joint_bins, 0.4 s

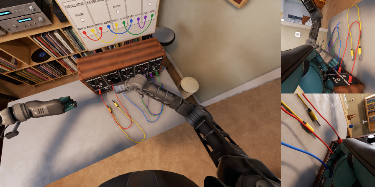R joints 41 15 -59 95 -128 55 120, 511 115 908, 54 17 -82, -29 96 1, 0, tips 19 35 106, 19 53 107, 7 44 68, -10 40 59. L joints 85 112 -89 136 128 -45 -107, 378 328 1077, 65 -10 -75, 14 99 -1, 14, tips 17 -27 107, 17 -67 108, 6 -43 75, -10 -40 66. Torso joints 457. Base. Head -5 68. Camera 214 -5 1515, 37 -3 -93, -8 -100 0

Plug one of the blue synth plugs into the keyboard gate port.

121 132 126 139 120 128 135 0 128 127 128 128 130 129 128 128 126 128 129 126 128 130 127 130 128 128 127 37 128 128 128 128 128 128 128 128 128 128 128 128 128 128 128 128 128 128
